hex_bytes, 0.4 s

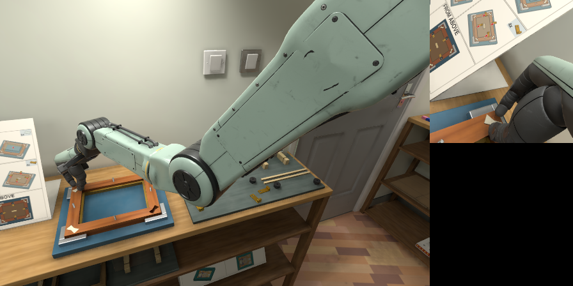R -412 527 574, -5 100 4, -87 -7 48, 3, tips 20 42 148, 21 73 149, 8 54 76, -13 52 68. Base. Camera 588, 3 52 85, 100 -5 0

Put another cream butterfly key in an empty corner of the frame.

8007E57ED840804800EF47F97F37FE8007F880D800800800800800800800800800
